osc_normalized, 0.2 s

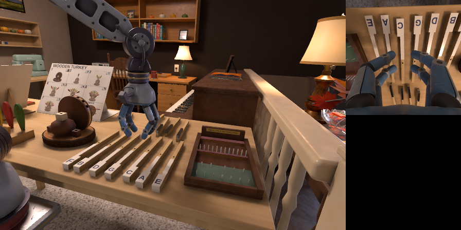R 559 -319 114, 0 1 -100, 1 100 1, 32, tips 18 -24 147, 18 24 146, -18 24 146, -18 -24 146. Camera 77 -564 344, 91 26 -31, 29 -96 3

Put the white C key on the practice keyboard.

[-0.001, 0.000, -0.115, 0.000, 0.000, 0.000, 0.49, 0.000, 0.000, 0.000, 0.000, 0.000, 0.000, 0.000, 0.000, 0.000, 0.000, 0.000, 0.000]
